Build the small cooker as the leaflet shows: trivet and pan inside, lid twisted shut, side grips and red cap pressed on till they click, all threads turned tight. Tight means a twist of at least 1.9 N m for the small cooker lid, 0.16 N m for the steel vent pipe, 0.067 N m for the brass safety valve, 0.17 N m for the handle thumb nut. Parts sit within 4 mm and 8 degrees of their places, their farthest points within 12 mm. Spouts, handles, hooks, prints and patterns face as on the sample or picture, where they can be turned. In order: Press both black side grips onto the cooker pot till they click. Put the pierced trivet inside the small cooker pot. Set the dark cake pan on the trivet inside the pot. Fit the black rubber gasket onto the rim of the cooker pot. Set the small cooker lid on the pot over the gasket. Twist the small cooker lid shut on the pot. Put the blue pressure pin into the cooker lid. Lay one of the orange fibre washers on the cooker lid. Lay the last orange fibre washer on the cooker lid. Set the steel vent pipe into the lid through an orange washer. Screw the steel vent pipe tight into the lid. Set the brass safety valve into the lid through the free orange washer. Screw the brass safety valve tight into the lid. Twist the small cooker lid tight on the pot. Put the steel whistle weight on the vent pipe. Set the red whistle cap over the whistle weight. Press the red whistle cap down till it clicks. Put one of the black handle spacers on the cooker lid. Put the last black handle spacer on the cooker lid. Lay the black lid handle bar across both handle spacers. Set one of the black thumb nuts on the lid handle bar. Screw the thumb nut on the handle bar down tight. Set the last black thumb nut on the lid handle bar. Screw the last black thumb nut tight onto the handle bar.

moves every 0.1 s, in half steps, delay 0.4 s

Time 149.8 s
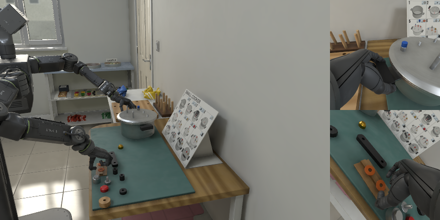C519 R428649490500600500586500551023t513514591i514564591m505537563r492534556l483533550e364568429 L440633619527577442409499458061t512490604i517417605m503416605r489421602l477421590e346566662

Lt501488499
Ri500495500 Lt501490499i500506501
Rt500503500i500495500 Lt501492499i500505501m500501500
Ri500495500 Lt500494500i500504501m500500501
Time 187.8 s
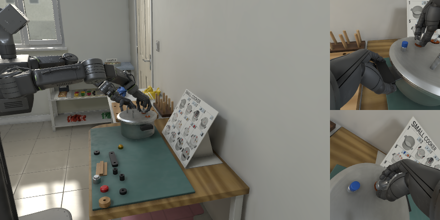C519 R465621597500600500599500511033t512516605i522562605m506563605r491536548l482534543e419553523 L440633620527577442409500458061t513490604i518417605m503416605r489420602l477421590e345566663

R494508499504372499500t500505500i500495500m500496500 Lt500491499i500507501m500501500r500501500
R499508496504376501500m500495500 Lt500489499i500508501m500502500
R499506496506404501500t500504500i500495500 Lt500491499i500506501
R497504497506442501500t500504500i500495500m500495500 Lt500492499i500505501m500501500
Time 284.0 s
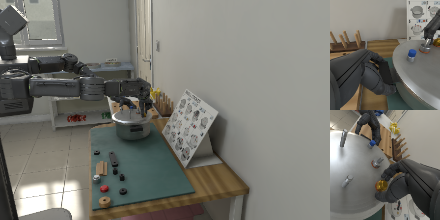C519 R466622583500600500513500599031t513517604i520562605m505562605r491534556l482533551e422565501 L440633620527577442409500458062t511492604i517418605m503416605r489422602l477421590e345567663

Rt500504500i500496500m500496500
Rt500501500i500496500m500496500
Rt500499500i500496500m500501500
Rt500505499i500499500m500498499l500500499
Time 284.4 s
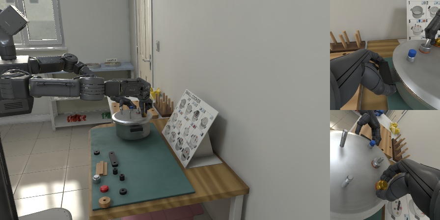C519 R466622583500600500513500599023t513521604i520557605m505557605r491534556l482533551e422566501 L440633620527577442409500458062t511492604i517418605m503416605r489422602l477421590e345567663

Rt501515496i499496498m500494498r500500498l500500498
Rt502518494i499494497m500492497l501500498
Rt501516495i499493498r500500497l501500498
Rt501516495m499492497l501500498
Rr500500498l501500498
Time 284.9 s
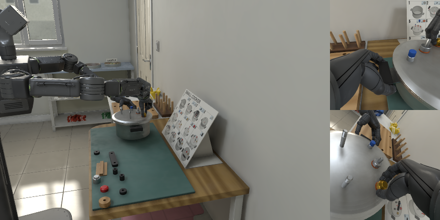C519 R466622583500600500513500599018t513524604i520554605m506555605r491534555l482533549e422566501 L440633620527577442409500458062t511492604i517418605m503416605r489422602l477421590e345567663

Rt501517495i499492498r500500498l500500498
hold
Rm500491497r500500498l500500498
Rt501518494r500500498
Rr500501498l500501498
R499498498500506500500r500501498
R499498498500514500500
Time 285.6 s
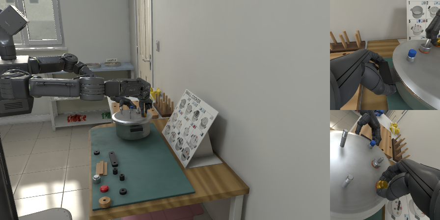C519 R466622583500600500513500599017t513524604i520553605m505554605r492533549l482533545e422566501 L440633620527577442409500458062t511492604i517418605m503416605r489422602l477421590e345567663

R499498498500522500500
R499500498498528500500t501520493i498492497m499490496r500501499l500501499
R499498498500530500500t502520493i498491497
R499498498500530500500r500501499
R500498498500526500500t505523492i499491497m500488495r500501499
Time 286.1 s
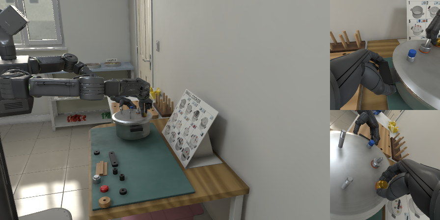C519 R466622583500600500519500598017t512524604i520553605m505555605r492534548l482534544e422565500 L440633620527577442409500458062t511492604i517418605m503416605r489422602l477421590e345567663

R499498498500492500500
Rt507523492
hold
hold
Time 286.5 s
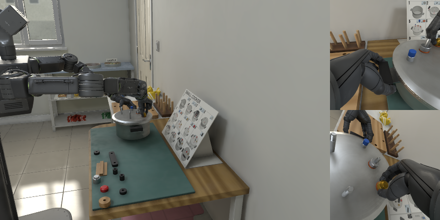C519 R465622583499600500535501594016t510524604i520552605m505555605r492535547l482535543e422561499 L440633620527577442409500458062t511491604i517418605m503416605r489422602l477421590e345567663

hold
R498500500500506500500 Lt504493500i499504501m499501500
R498498500500510500500
R498498500500514500500
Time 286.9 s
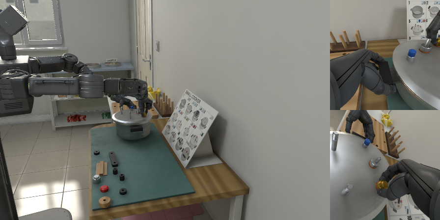C519 R466622583499600500528501596016t511524604i520552605m506555605r492536547l482535543e422563499 L440633620527577442409500458062t511491604i517418605m503415605r489422602l477421590e345567663

R498498500500514500500 Lt505492500i499505501
Rt507523492 Lt505491500
Lm500502500
Rt508523491 Lt505490500i499506501
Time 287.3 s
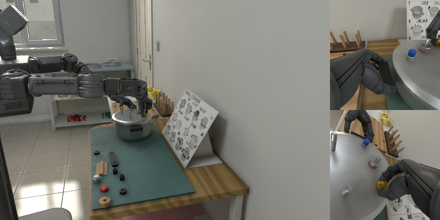C519 R466622583499600500532501595016t511524604i520552605m506555605r492536547l482535543e422562499 L440633620527577442409500458062t511491604i517418605m503415605r489422602l477421590e345567663

Lt505489499i499507501
hold
Lt505488499m500502500
Rt505512497i499496499m499493498 Lt505489499i499506501
Rt499500500i500499500m500499500 Lt505490499i499505501
Rt500499500i500501500m500501500 Lt505492500i499504501m500501500
Rt500499500i500502500m500502500 Lt504493500
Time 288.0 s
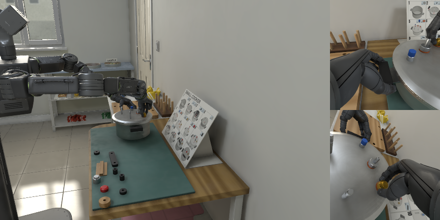C519 R466622583499600500536501593020t510522604i521553605m506556606r492536547l482535543e422561499 L440633620527577442409500458062t512491604i517417605m503416605r489422602l477421590e345567663

Rt501499500i500503500m500502500 Lt503494500i500503500
Rt501498500i500503500m500503500 Lt503494500
Rt501492500i500509500m500507500r500500502l500499503 Lt504491500i500505501
Rt501494500m499506500r500499503
Rt501496500i499506500r500498506l501499505
Rt501499500r500500504 Lt504488499i499507501m500503500
Rr500500502l500500502 Lt504485498i499509501r500501500
Rr500500502l500500501 Lt504484498i499509501m500504500
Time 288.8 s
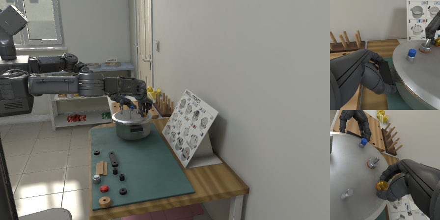C519 R466622583499600499536501593031t511517605i521560605m506562606r492536548l481534544e422561499 L440633620526577442409500458062t512491605i517418605m503416605r489422602l477421590e345567663

Rl500500501 Lt504485498
Lt504488499i499506501m500502500r500499500
Rr500500502l500500501 Lt504491500i499505501m500501501
Lt504493500i499504501
Lt504494500i500503501m500501500
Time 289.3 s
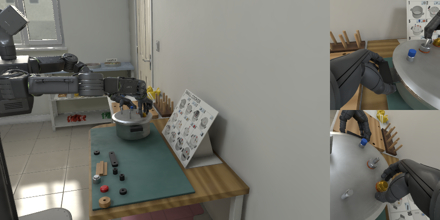C519 R466622583499600499536501593036t512515605i520563605m505564606r492534554l482534549e422561499 L440633620526577442409500458061t512491604i517418605m503416605r489422602l477421590e345567663

Rl501499501 Lt503495500
hold
Lt501498500i500501500m500500501
Lt500501500i499500500
Li500499500m500498500r500498500
Lt500502500i500498500m500498500r500497500
Lt500502500i500497500m500497500r500497500l501499500
Lt501507500i500495499m500497500r500495500l500496498
Lt501511500i500497499l500494497
Ll499496498
Li500501501m500501500
L496496501i500502501m500503500l499498499
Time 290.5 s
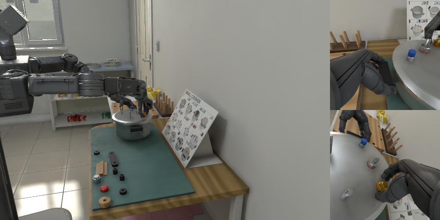C519 R466622583499600500536501593036t512515605i520563605m505564606r492534556l483533550e422561499 L440633620527577442409500458069t511494605i517413605m503413606r489419602l478420590e345567663

L492482508i500504501m501504500
L490464516m501504500
L487454522i500502500
L487454522i501501500
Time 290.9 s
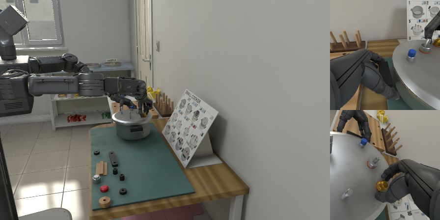C519 R466622583499600500536501593036t512515605i520563605m505564606r492534556l483533550e422561499 L440633620527577442409500458080t512505605i517411604m503412606r489416602l477417588e345567663

L490468516
hold
hold
hold
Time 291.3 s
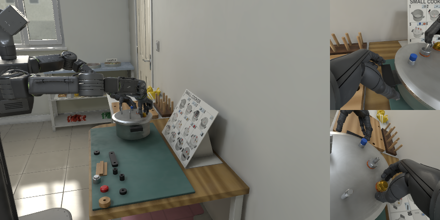C519 R466622583499600500536501593036t512515605i520563605m505564606r492534556l483533550e422561499 L439627622527577442409500458077t512505605i517416605m504416606r489416602l477418589e343561664

hold
L497498497
R497496497t500503500i500498500m500496499 L497498497500502500500t500502500i500498500m500498500r500498500l499497499
R497478497500502500500t500509500i500492500m500491499 L499494496506506501500
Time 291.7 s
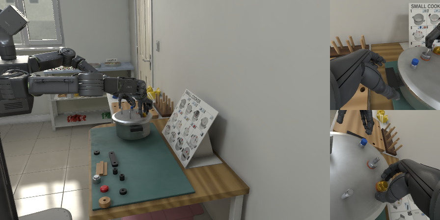C519 R466622583499600500536501593036t512515605i520563605m505564606r492534556l483533550e422561499 L438625624527577442409500458076t512505604i518416605m504416606r489416602l477418589e342558665

R496460499500506500500t500512500i500489500m500488500 L503492497511512505500l500498499
R492452500498514501500t501504499i500497500m500498500 L503494495515516506500
R485454501495524505500t502517495i499493498m500492497r500500498l500500498e497456505 L509498498518516504500e554428443
R477460501494532509500t500503500i500496500m500496500r500499500l499500500e496452509 L509504498519518505500e557434431
R469466503493542511500t500500501i500497501e493448513 L505520495518516504500e555458441
R456474504493550513500t500499500i501500500m500500501l500500501e492448515 L504534491515512506500e543490455
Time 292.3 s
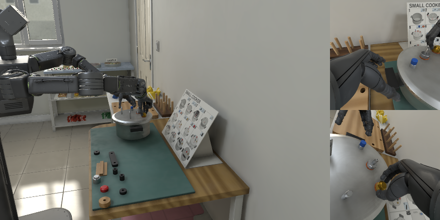C519 R465618583499600500538501593018t512524605i520555605m505554605r492534556l483533550e421559498 L439624624523579443407500462080t512507604i518414605m504415606r489414602l476415587e346552661

R447482506494556515500t502518493i499491497m499491496r500501498l501501498e492450519 L504540484509508504500e529518474
R441490507494560517500t500501500i500498500m500499500r500501500l501500500 L502536482e521528488
R437496506496560518500t500506498i499495499m500496498r500500499l500500499 L501524488e514522493
R435502505496560518500t499490503i501504501m501505502r500500501l500500501 Le507512496
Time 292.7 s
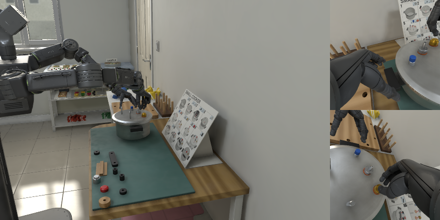C519 R462612583494600497555506583009t513529604i520551605m505551605r492533555l482533550e420550499 L440626623515585449404500471080t512507604i518414605m504414606r489414602l477415587e354544653

R431506506498560518500t499492503 Le505504495
R431510506500562518500 Le505500495
R431514506502562519500 Le505500495
R431518505504560517500 Le505500495
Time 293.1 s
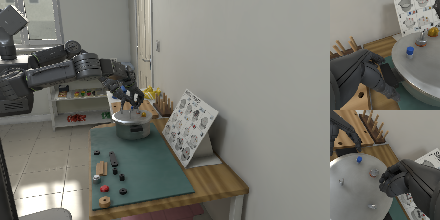C519 R452611585483599498578515560000t513536601i519546604m505546603r492534554l482533549e419542502 L441632621513587452403500474080t512507604i518414605m504414606r489414602l477415587e356548651

R434526503505556515500 L497500497e505500495
R438534502505548514500 Le503502497
R454542502504534511500 Le505500495
R475544500 Lt500498500m500501499r500502500l500502501e503496495
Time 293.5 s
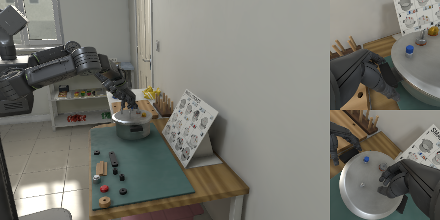C519 R439613586472596507593525526010t512528605i520551605m506551605r492534555l482533550e418539506 L441632621513587452403500474080t512507604i518414605m504414606r489414602l477415587e356548651

R490532500 Lt500495500i499503500m500504499r500505500l500504502
R496518499 Lt500495500m500505500
Lt500496500i500504500m500506500r500505500
Lt500495500i500504500m500506500r500505500l500503501
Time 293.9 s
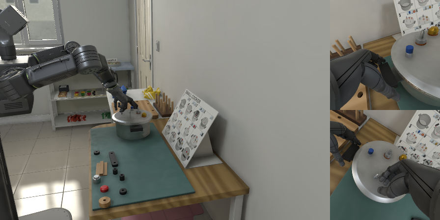C519 R431619587469594516595530506010t512528605i520551605m506551605r492534555l482533550e418540509 L441632621513587452403500474080t512507604i518414605m504415606r489414602l477415587e356548651

Lt500495500i500504500m500505500r500505500
Lt500495500i500504500m499500500r500505500
Lt500495500i500504500r500505500l500505502
Lt500495500i500499500r500505500l500510502
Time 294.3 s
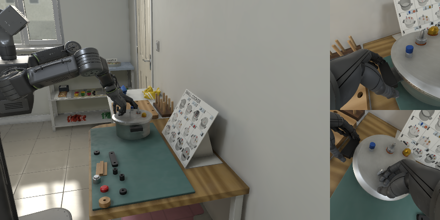C519 R430622587468594516595531504010t512528605i520551605m506551605r492534555l482533550e418541509 L441632621513587452403500474067t513500605i518420606m504421605r489421602l477420590e356548651

Rm499500500 Lt500494500i500502500m500503500r500501500l500503501
Lt501477498i500513501m501508500
Lt503462491i500523499m501513499
Lt504457487i499526498m500514498
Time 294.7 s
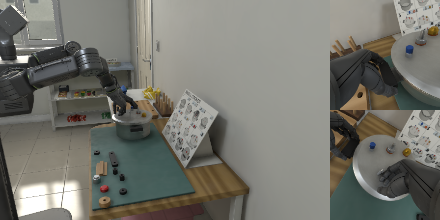C519 R430622587468594516595531504010t512528605i520551605m506551605r492534555l482533550e418541510 L441632621513587452403500474062t513496604i517422605m503421605r489427602l477424591e356548651

Rm501500500 Lt504456486i499527497m500516498
Lr500502500l500502500
hold
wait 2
R499498506500504500500
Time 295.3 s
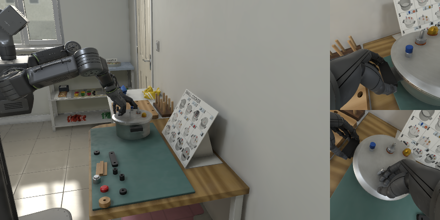C519 R430622587468594516595531505010t512528605i520551605m506551605r492534555l482533550e418541510 L441632621513587452403500474057t512492605i517423606m503422605r489428602l477427592e356548651

R499498512500506500500
R498498516500510500500
R499498514500512498500
R499498512500512498500
R499498512500512500500
R500498510500512500500
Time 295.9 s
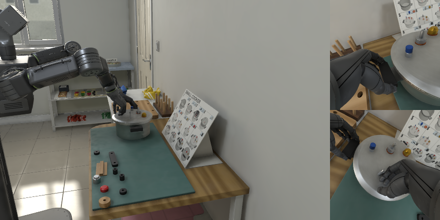C519 R430622589469594517595531502010t512528605i520551605m506551605r492534555l482533550e418542511 L441632621513587452403500474057t512492605i517423606m503422605r489429602l477427592e356548651

R500498510500514500500i500500501
R500498510500514500500
R499500512500514500500
R500500510500512500500i500499500
